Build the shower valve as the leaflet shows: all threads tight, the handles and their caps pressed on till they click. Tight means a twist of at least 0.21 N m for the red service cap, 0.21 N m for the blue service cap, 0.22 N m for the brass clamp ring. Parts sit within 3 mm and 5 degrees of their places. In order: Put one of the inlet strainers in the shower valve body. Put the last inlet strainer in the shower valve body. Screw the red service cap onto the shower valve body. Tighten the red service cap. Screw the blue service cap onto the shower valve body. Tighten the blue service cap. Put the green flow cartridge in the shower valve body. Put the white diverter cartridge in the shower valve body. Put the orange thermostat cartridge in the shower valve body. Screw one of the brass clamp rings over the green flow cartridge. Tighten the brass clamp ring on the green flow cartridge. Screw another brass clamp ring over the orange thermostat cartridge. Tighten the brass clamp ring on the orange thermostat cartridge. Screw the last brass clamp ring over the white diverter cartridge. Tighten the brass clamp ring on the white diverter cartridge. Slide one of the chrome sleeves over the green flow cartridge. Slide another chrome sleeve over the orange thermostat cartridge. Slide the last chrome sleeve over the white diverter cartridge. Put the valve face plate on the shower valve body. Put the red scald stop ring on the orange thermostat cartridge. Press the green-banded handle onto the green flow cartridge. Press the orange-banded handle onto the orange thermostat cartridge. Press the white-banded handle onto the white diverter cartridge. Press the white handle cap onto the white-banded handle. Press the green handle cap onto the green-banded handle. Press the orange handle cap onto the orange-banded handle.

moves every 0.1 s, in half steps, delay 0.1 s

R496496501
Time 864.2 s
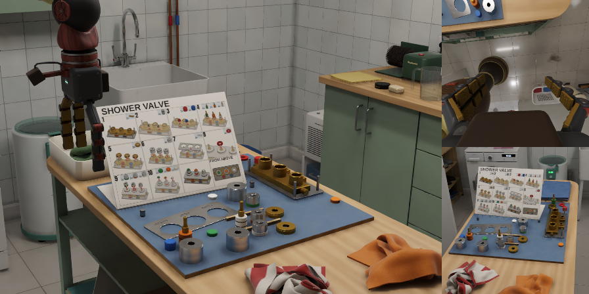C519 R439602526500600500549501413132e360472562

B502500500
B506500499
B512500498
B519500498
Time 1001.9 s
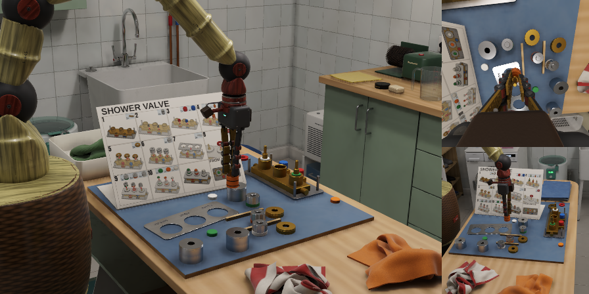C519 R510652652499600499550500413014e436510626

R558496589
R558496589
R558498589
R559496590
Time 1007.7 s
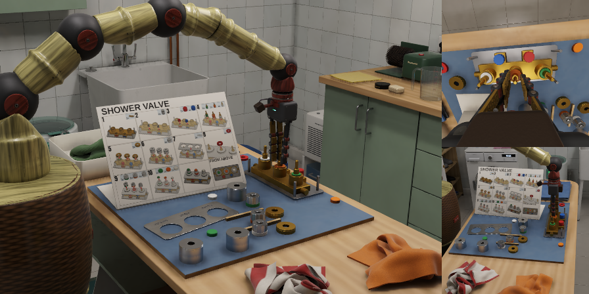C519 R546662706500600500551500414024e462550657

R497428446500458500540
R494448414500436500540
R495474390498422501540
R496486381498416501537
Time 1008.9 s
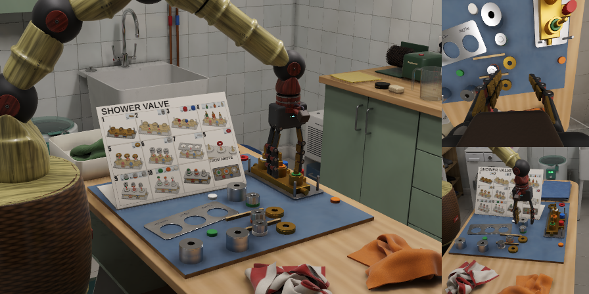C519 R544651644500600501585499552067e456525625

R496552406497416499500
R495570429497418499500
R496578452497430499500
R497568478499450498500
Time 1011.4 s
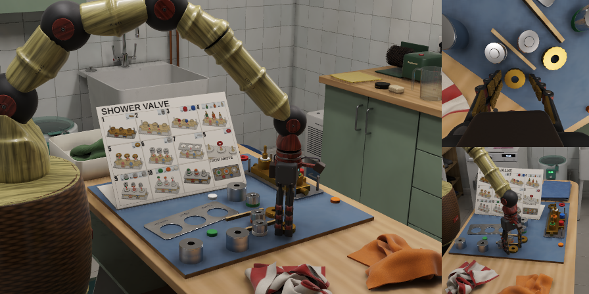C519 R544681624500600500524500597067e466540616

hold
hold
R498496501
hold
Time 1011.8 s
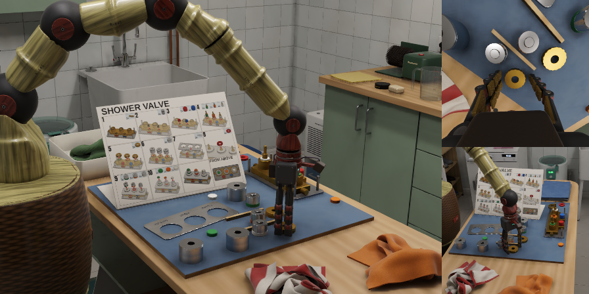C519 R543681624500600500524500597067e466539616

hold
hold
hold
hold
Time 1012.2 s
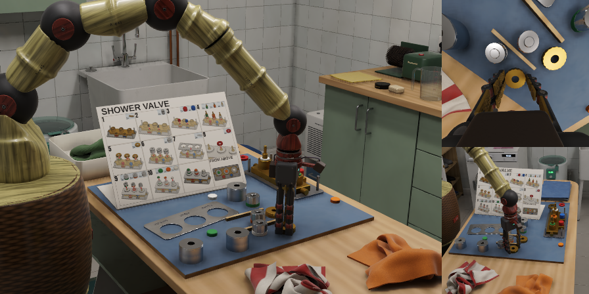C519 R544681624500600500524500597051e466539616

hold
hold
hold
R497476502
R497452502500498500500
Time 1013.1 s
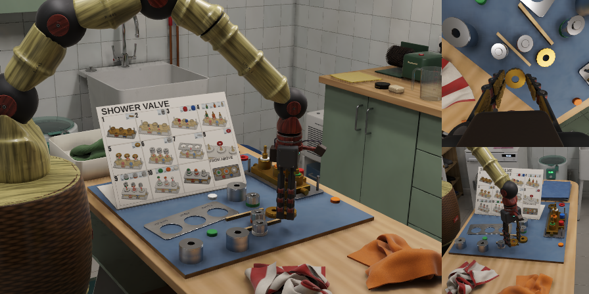C519 R544668626500600500519500598050e461532616

R513422576498484501500
R516440591500484500500
R517464600501486502500
R520474603500486500500
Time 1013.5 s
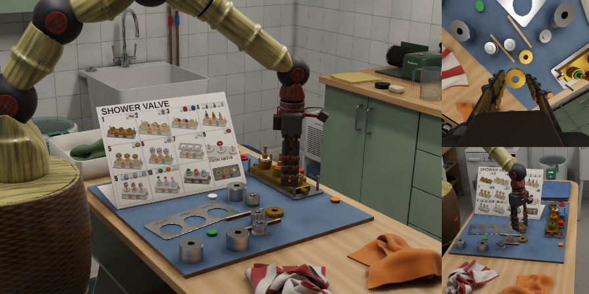C519 R547652641500600499508501600050e458527623

R519486606500484500500
R518492607502484499500
R518496607502484499500
R518498604502486499500
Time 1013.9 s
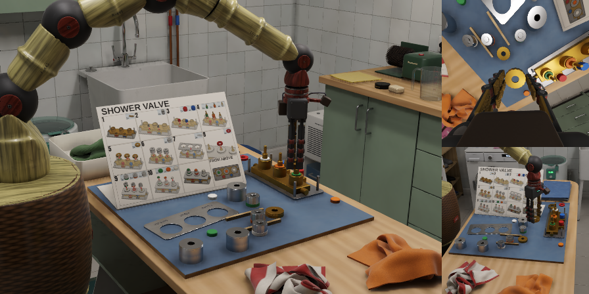C519 R551649663499600499497501600050e461532634

R517502600502486499500
R516506591502486499500
R511512565502490499500
R506516537502494499500
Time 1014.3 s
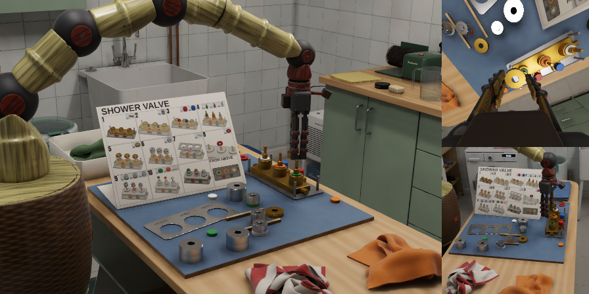C519 R555650684499600499486501599050e464542645

R501512512
hold
R498494497
hold
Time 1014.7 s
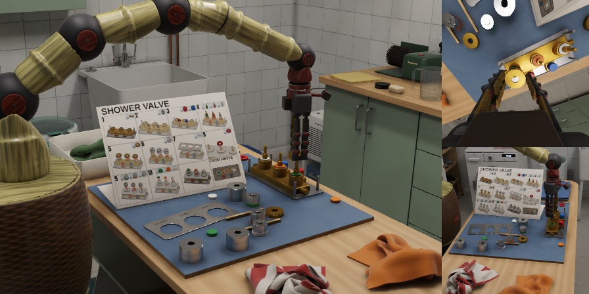C519 R556653690500600499483501599050e466546648

hold
hold
R499496496
R500496493
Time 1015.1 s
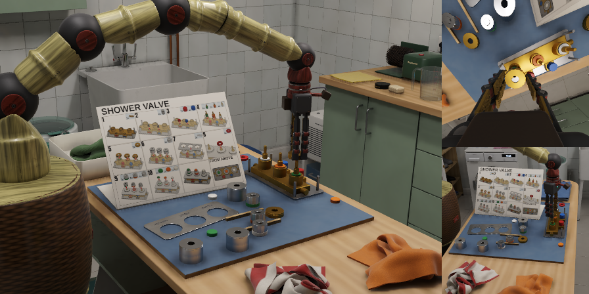C519 R556653690500600499483500599050e466547648

hold
hold
hold
R496512498
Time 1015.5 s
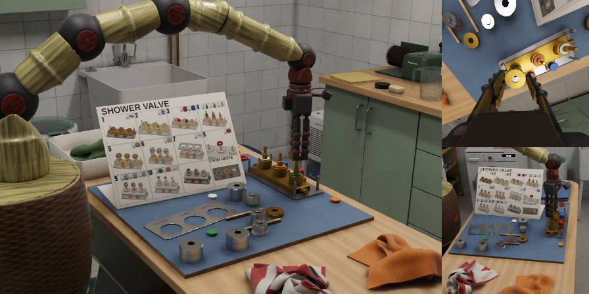C519 R557653689500600500483500599050e466547647

R496530498
R496542498
R499538498502500499500
R499524498
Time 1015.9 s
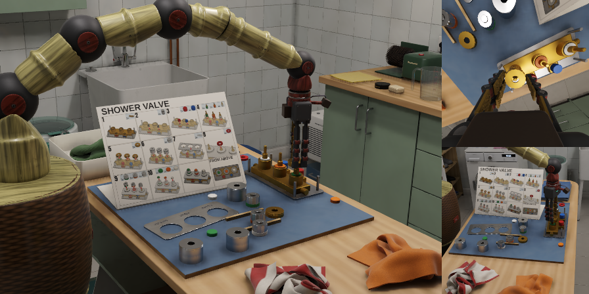C519 R556660689500600499483500599050e467549648

R498510497
hold
hold
hold
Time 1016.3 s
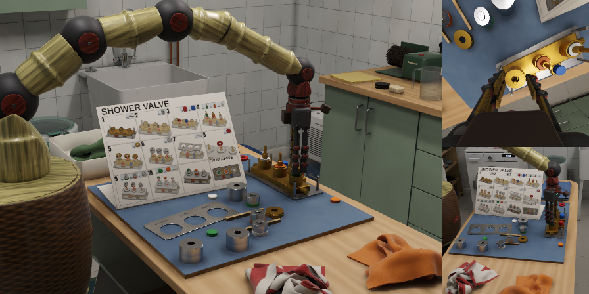C519 R556663689500600500483500599050e467551648

R499496498
hold
R499498498
R499500498
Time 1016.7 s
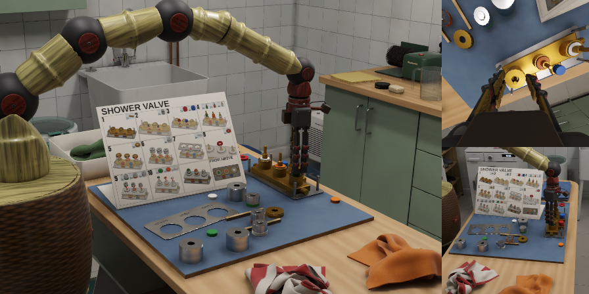C519 R557663689500600500483500599050e467551648

R498502497
R498504497
R498504497
R499504498
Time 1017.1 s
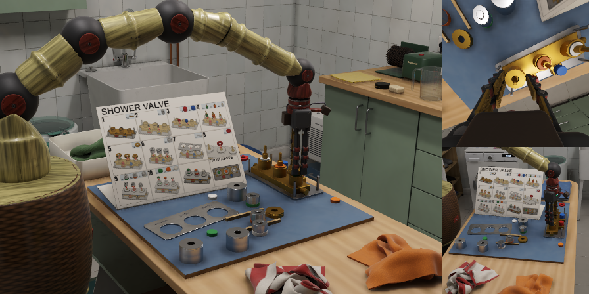C519 R557665689500600500483500599050e468552648

R499504498
R496506498
R496506498
R498504497
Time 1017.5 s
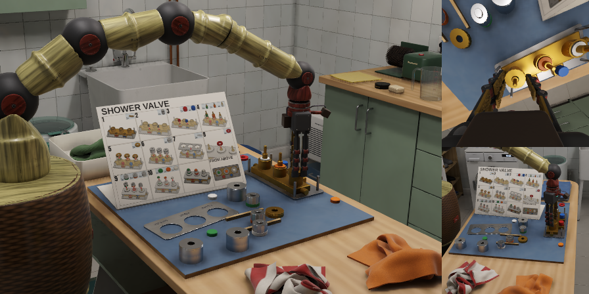C519 R557667689500600500483500599050e468553648

R496496498
R497492499
hold
hold
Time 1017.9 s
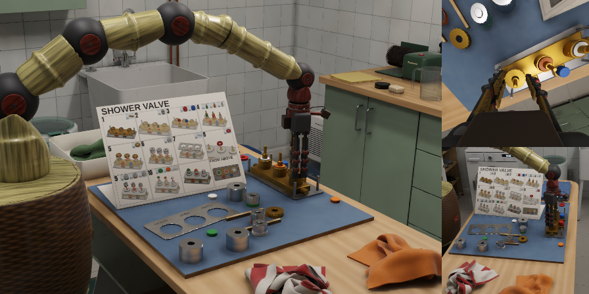C519 R557667689500600500483500599050e468553649

hold
hold
R499492498502546499500
R499496498502592499500
R498498497500610500500
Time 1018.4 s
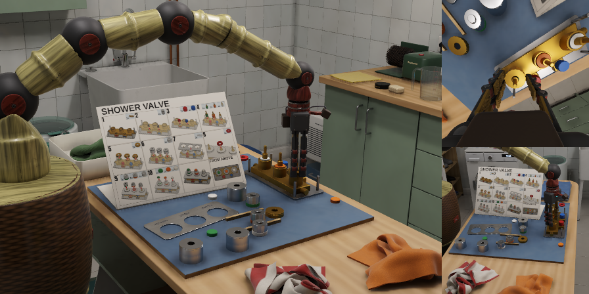C519 R557666689501600500505500600050e468553648

R498498497501610502500
R499496498501612502500
R499496498500612500500
R497496499500612500500
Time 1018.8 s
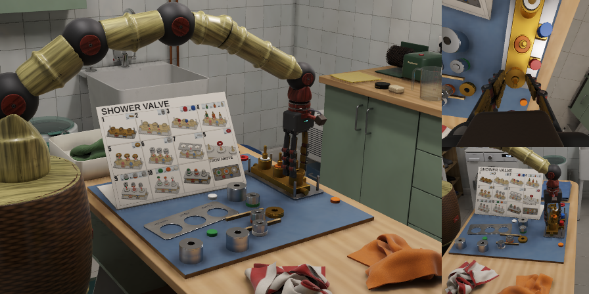C519 R557667689499600500576500565050e468554648

R496494498502612499500
R497494499502614499500
R497494499502614499500
R497494499502612499500
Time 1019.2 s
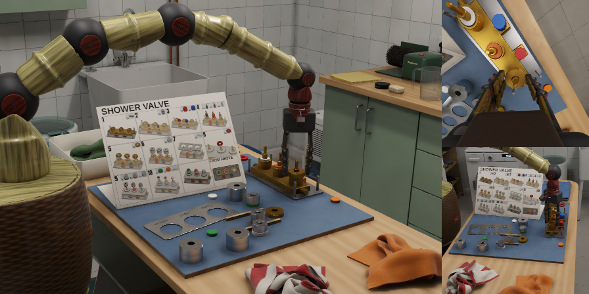C519 R557667689499600500599501488051e468554649

R497494499501612497500
R497494499501612497500
R497494499502614499500
R497494499500614500500
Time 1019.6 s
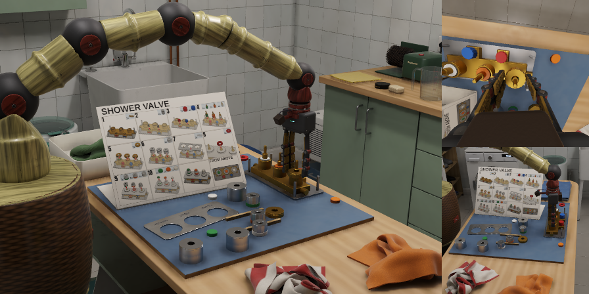C519 R557667689500600500559500419051e468554649

R497494499500612500500
R497494499502612499500
R497494499502612499500
R497494499502614499500
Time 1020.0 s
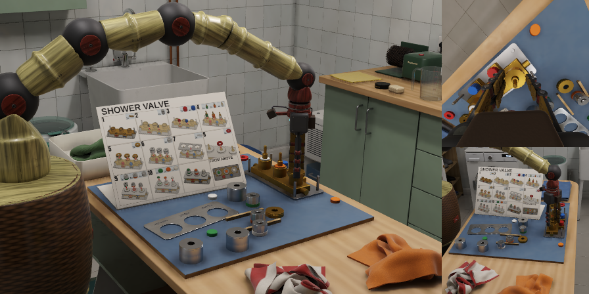C519 R557667689500600500481500402050e468554649

R497494499502614499500
R497494499502612499500
R497494499502612499500
R497494499502612499500
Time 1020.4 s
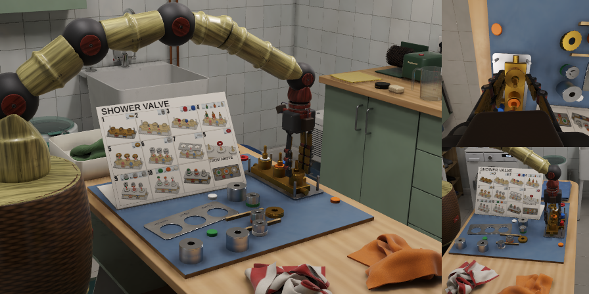C519 R557667689500600500421499439050e468554649

R497494499502614499500
R497494499502614499500
R497494499501612497500
R498494501501612497500
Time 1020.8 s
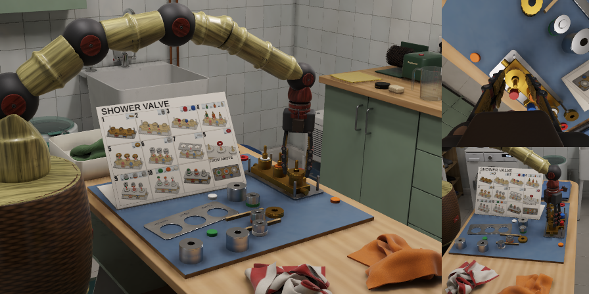C519 R557667689499600500404499526050e468554649

R498494501501606497500
R497494499501568497500
hold
hold
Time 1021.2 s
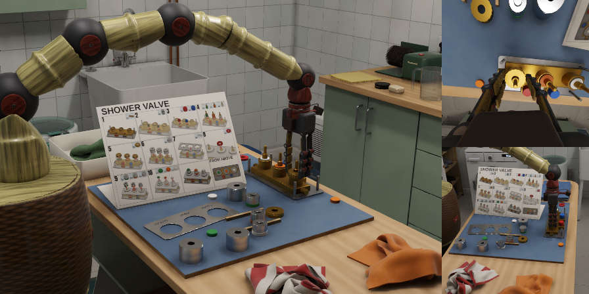C519 R557667689500600500436500577050e468554648

hold
R498494501499504498510
R498494501499508498508
R497494499499508498500
R497494499499498498500
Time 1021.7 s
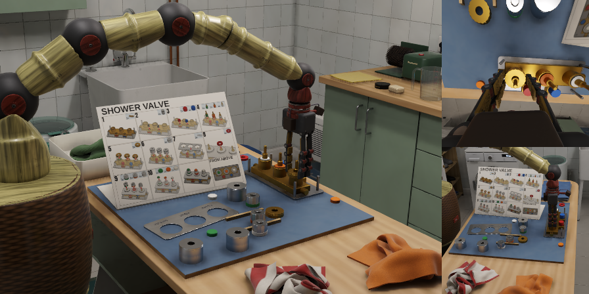C519 R557667689499600500438500579050e468554649

R498498497500456500500
R498498497500412500500
R499498496500390500500
R499496498500386500500
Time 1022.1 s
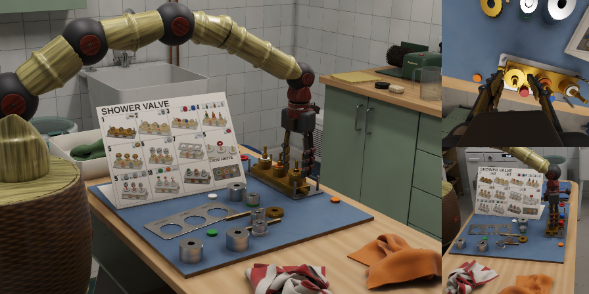C519 R557667689500600500424500565059e468554649

R498496497500386500500
R496496498500386500500
R498496497500384500500
R498496497500384500500
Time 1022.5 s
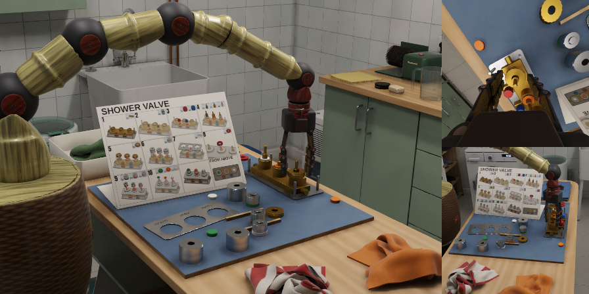C519 R557667689500600500403500478059e468553649

R498496497500386500500
R499496498500386500500
R499496498500386500500
R498496497499386498500
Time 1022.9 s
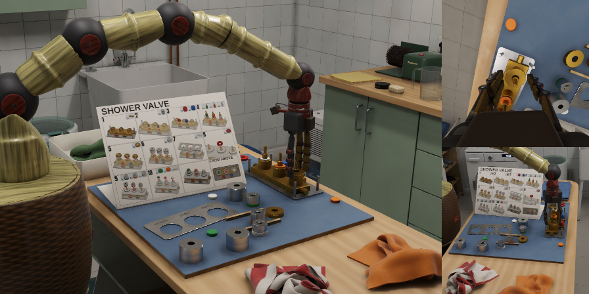C519 R557667689500600500452500412059e468553648

R498496497499386498500
R498496497498384501500
R498498497498384501500
R499498498500386500500
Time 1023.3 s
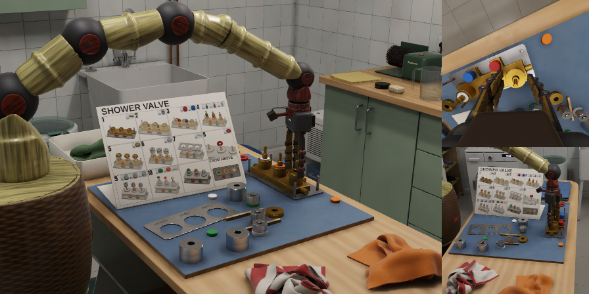C519 R557667689500600500533500406059e468553649

R499496498500386500500
R498494497500386500500
R496496498500386500500
R496496498500386500500
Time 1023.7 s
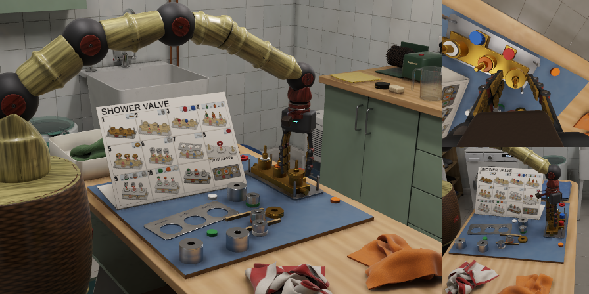C519 R557667689500600500592500461059e468554649

R499496498500384500500
R499496498500392500482
R498496497500428500500
R498496497500468500500
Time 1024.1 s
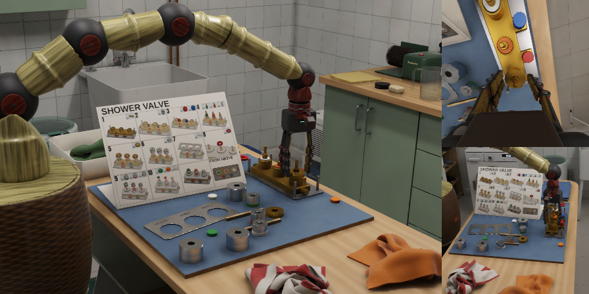C519 R557667689500600500591500541059e468554649

R498496497500490500500
R498496497500502500500
R496498498502542499500
R499496498502588499500
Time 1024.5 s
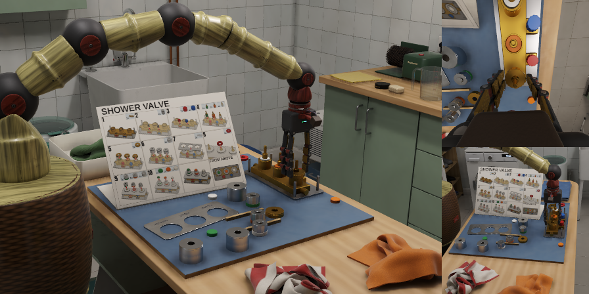C519 R557667689499600500585501553051e468554649

R499496498500612500500
R497496499500616500500
R496496498500614500500
R496496498502614499500
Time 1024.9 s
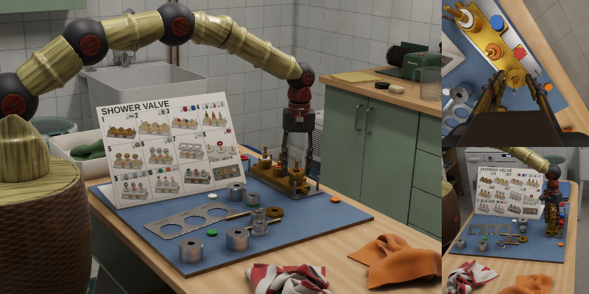C519 R557667689500600500599500484051e468554649

R496496498502614499500
R496496498502616499500
R496496498500616500500
R497496499500614500500
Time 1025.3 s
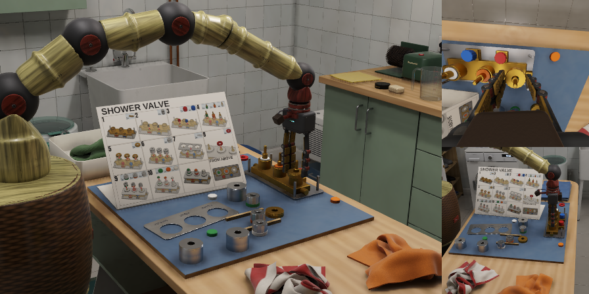C519 R557667689500600500555500416050e468553648

R497496499500614500500
R497496499502614499500
R497496499502616499500
R497496499502616499500
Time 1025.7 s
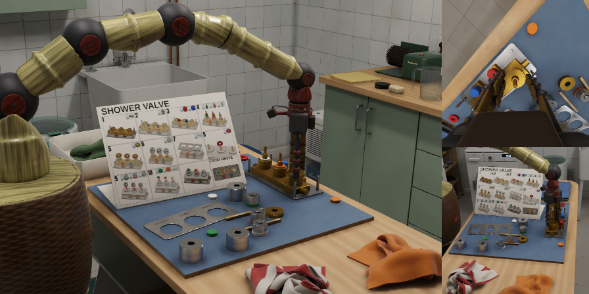C519 R557667689500600500475500403050e468554649

R497496499502614499500
R497496499502614499500
R497496499502616499500
R497496499502616499500
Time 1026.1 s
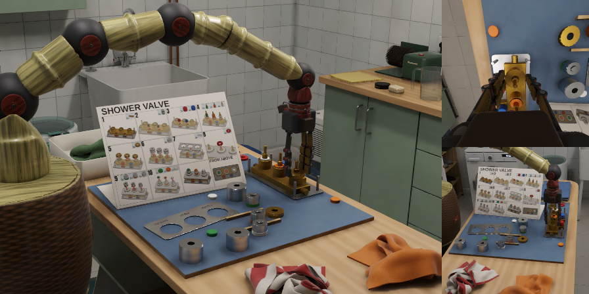C519 R557667689500600499411499454050e468554649

R497496499502614499500
R498496501501614497500
R498496501501614497500
R498496501501608497500
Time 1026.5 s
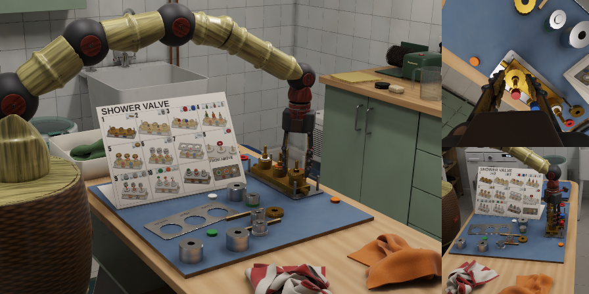C519 R557667689499600500406499535050e469554649

R498496501501570497500
hold
hold
hold
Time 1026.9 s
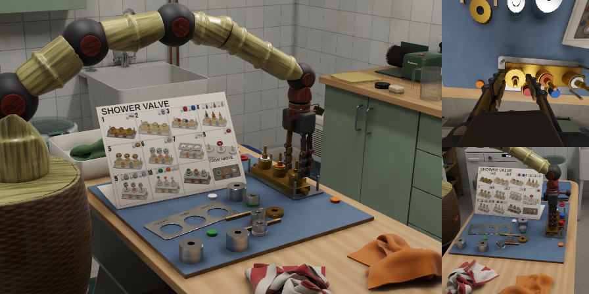C519 R557667689499600500436500577050e469554649

R497496499500500500500
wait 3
R497496499501502497510
R497496499501504497508
R498496501499506498500
